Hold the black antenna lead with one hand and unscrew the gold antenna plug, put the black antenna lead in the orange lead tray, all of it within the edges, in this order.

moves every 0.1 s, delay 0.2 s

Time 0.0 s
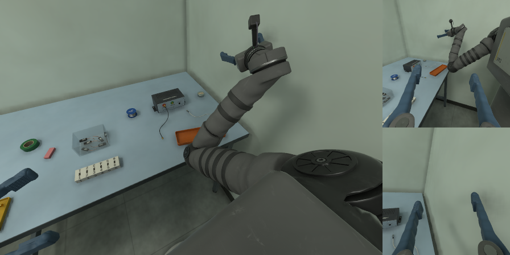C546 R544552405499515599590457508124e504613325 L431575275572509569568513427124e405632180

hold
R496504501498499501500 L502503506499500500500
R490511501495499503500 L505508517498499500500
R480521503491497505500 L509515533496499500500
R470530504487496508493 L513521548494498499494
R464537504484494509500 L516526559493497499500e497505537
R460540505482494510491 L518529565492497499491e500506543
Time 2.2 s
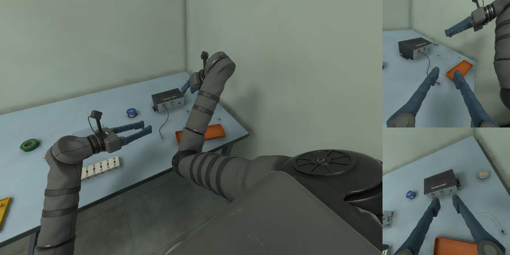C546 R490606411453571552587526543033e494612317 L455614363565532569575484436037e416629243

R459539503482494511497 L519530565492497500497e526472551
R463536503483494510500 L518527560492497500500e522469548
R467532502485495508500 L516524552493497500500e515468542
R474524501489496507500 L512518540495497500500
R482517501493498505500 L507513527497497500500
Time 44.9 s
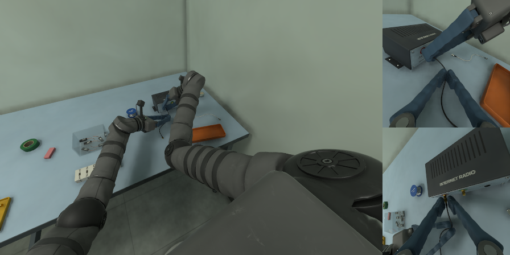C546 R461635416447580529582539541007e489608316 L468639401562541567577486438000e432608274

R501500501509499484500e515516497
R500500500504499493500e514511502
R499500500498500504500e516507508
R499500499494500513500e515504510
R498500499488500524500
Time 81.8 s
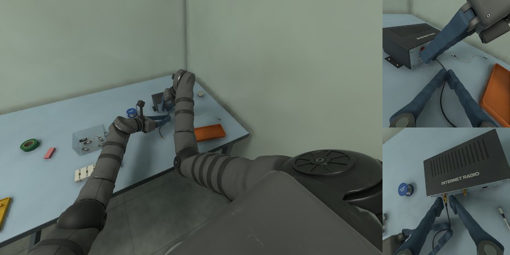C546 R461635416445579528581542541015e498613319 L468639400562541567577486438000e432608273

R499497499480500541491e502482520
R497496499483500536500e498480518 L500500500
R497497498487500528500e499483515
R498497499492500517500e498488510
R500500500497500506500e496491505
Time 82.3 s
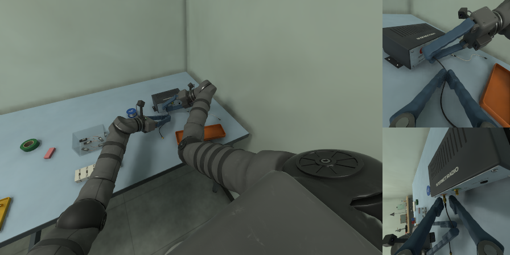C546 R460634415411545511546585524008e499607327 L468639400562541567577486438000e432608273

R500501500502500495500e490492499
R501501500507500485500e485494493
R502502500513500474500
R503502500517500466500e479502478
R503502500520500461500e478505474
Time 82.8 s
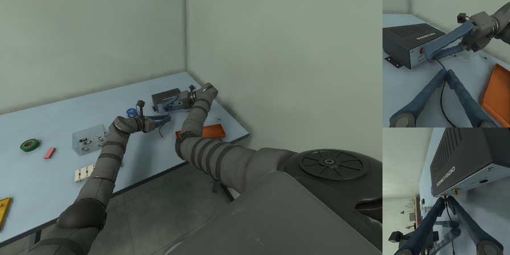C546 R460634415414550512552582526007e495604326 L468639400562541567577486438000e432608273

R503502501521500459500e484511472
R504501501521500458500e495519474
R503501501520500460500e506525478
R502500501518500466500e513525485
R500500500514500474500e514521490 L500500499
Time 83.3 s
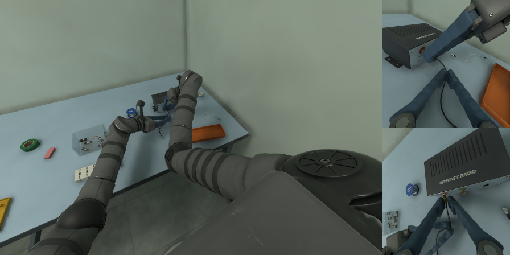C546 R462635415453582531585532543007e490609316 L468639400562541567577486438000e432608273

R500500500509500484500e510513495
hold
hold
hold
hold
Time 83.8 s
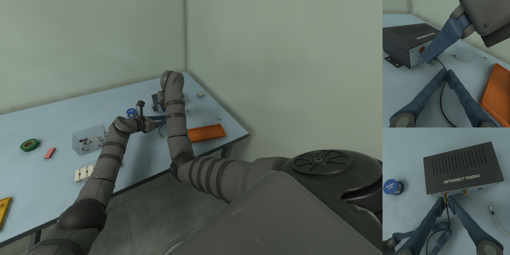C546 R462635415473587542589505545007e494614313 L468639400562541567577486438000e431609273

hold
R501500499e504503501 L501500499
R502499498e507505501 L502500498
R502498496e510507502 L503499496
R502496494500499500523e511507502 L503497494
R502493493e509506501 L503493493
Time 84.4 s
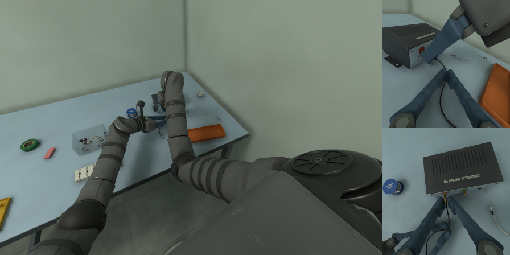C546 R462635415473586543589505545007e496615314 L469639400562541567577486438000e432609273

R503490494 L503490493
R503485495 L503485495
R502482496 L502481496
R502479496 L502479496
R502479497 L501478497e487498498
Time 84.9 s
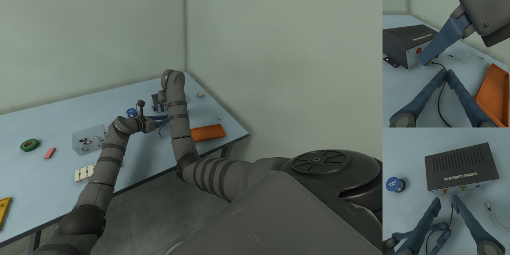C546 R463631413473586543589505546030e498616315 L470636397562541567577486438000e430612270

R502480497 L501480497e487497499
R501482497 L502482498
R502478495 L501485498
R505472493 L501488498
R515462489503500501500 L501489499
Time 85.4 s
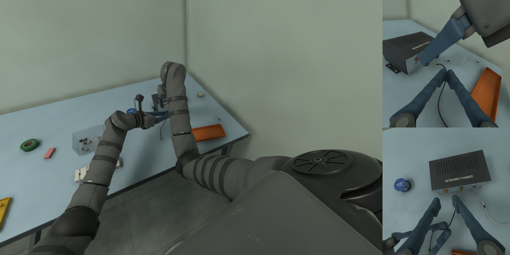C546 R464623411473586542589505546030e498615317 L470628396562541567577486438000e426611270

R525455486506500502505 L502490498
R538455486511499504500 L506486497500502501500
R548459488515498506508 L510480494501503503500
R555464490519497507500 L517470491501505505500
R559467491520497507506 L524462487501507506500
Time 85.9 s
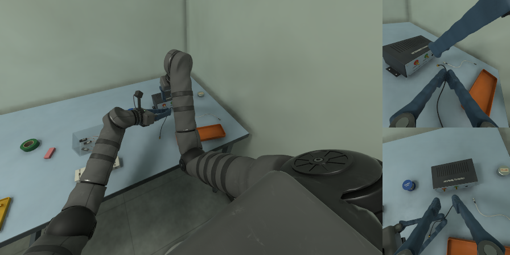C546 R472608407471582549588504546030e504617319 L471623395562541567576486437000e425610270

R561468492521497507500 L530458484501509508500
R561468492521497507504 L535459481501511509500
R561468492521497507500 L541466478501512511500e490476514
R560467492521498507503 L545475475501513512500e493476514
R560468492521498507500 L549486472501515513500
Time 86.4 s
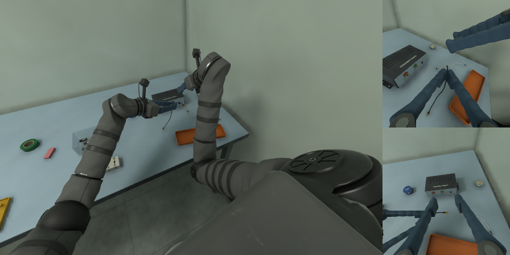C546 R496594403460562568586500551045e513625315 L482608390565546561570495429000e421604274

R559468492521498506500 L550493471501515513500
R551473492518498505500e505501501 L548497472502515513500
R541478494515499504500e497496504 L543499475502513512500
R525486496509499503500e492495504 L533499480501510509500e503481511
Re494496502 L523499487500507506500e499483509
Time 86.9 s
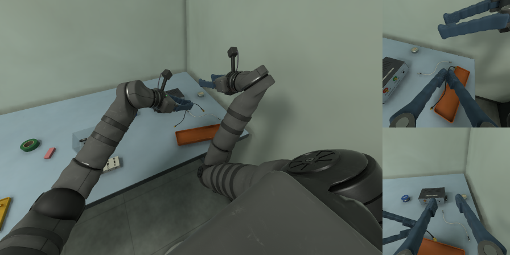C546 R519582400453537580585493553048e517627315 L501603379566557549556508417000e422596279

L512499493500504503500
L505500497
R500500500
hold
hold
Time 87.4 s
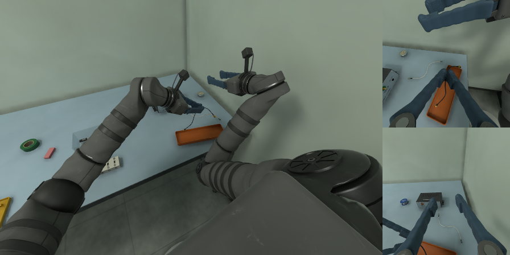C546 R523579400452531582584491553048e515626315 L509603375565561545548512413000e422592281

L500500500
hold
hold
hold
hold
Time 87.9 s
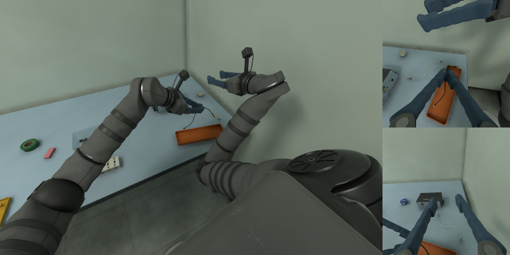C546 R523579400452531582584492553048e515626315 L509603375565561545548512413000e422592281

hold
hold
hold
hold
hold
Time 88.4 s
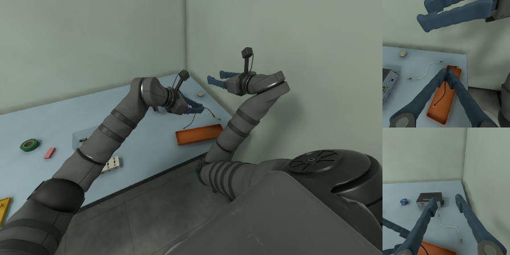C546 R523579400452531582584492553048e515626315 L509603375565561545548512413000e422592281

L500503499500497500500
L500506499500494500500
L501512498500489499500e495511493
L501516497500485498500e493512491
L502523497501486498500e493515490
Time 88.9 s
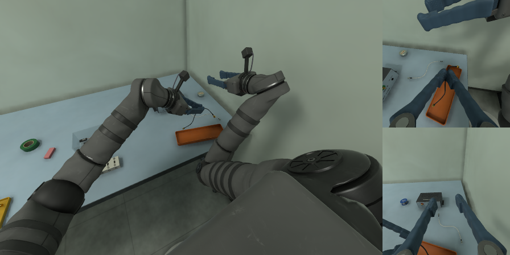C546 R523579400452531582584492553048e515626315 L509604375564561547551512415000e422594280

L502528497501490499500e495514490
L505533500e498510494
L509534501499498500500e504508497
L512535503499499501500
L514534503498499501500
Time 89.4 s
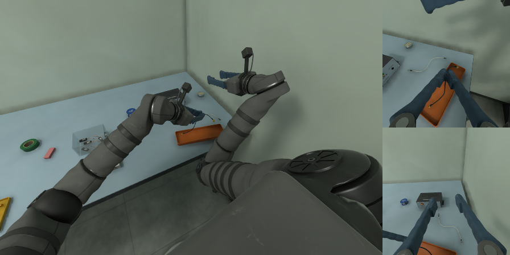C546 R523579400452531582584492553048e515626315 L510614374557560556563512423000e420598277

L515533503498499502500e514503502
L514534503497500503500e512498505
L512535503497500504500e512497505
L510533502497500504500
L507529501498499503500
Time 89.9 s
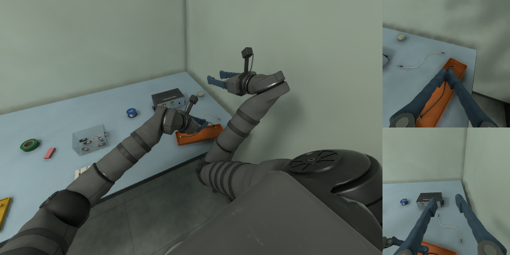C546 R523579400452532582585492553048e515626315 L515628375555563555564511424000e425599278

L504523501499499502500
L502517500
L501511500499500501500
L500506500
hold
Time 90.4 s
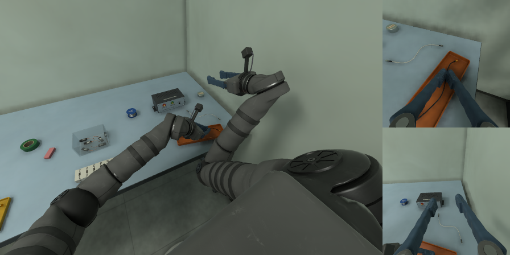C546 R523579400452532582584492553048e515626315 L517638376553566554564511424000e429601278

hold
hold
hold
hold
hold
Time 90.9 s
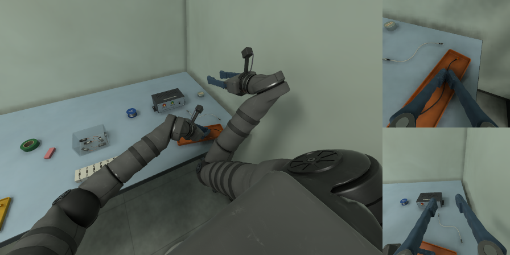C546 R523579400452531582584492553048e515626315 L518639376552566553564511424000e429601278

hold
hold
hold
hold
L500500500500500500516
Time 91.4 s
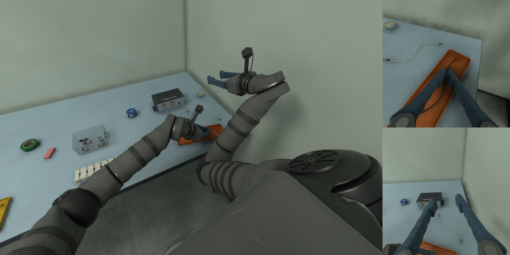C546 R523579400452531582584492553048e515626315 L517639376552566553564511424000e429601278

hold
hold
hold
hold
L499493498
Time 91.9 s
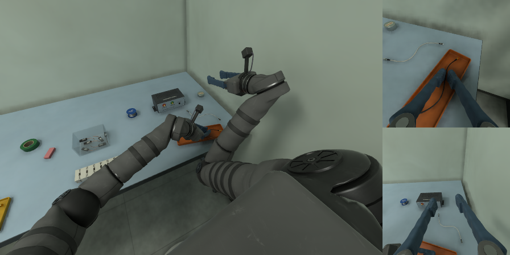C546 R523579400452531582584492553048e515626315 L517639376552566553564511424016e429601278

L496484496500500500507
L493469489
L490457482500500500510
L488449474
L487447468500500500511
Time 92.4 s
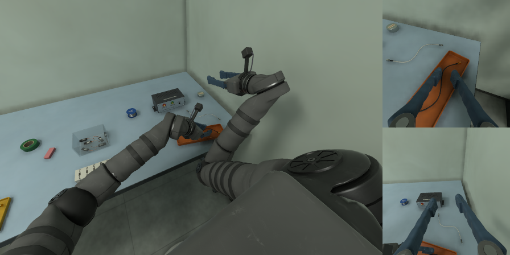C546 R523579400452531582584492553048e515626315 L516633374552566553564511424028e424598278

L487448464
L488448462500500500506
L489454466
L491462472
L493475481
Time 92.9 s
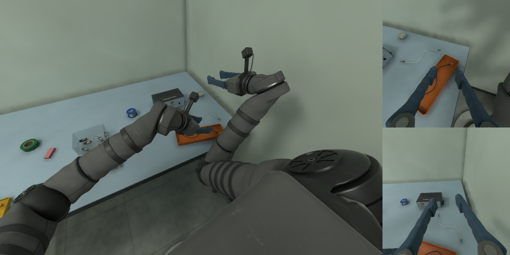C546 R523579400452531582584492553048e515626315 L511612361552566554564512424050e411590278

L497486490499501500500
hold
hold
hold
hold
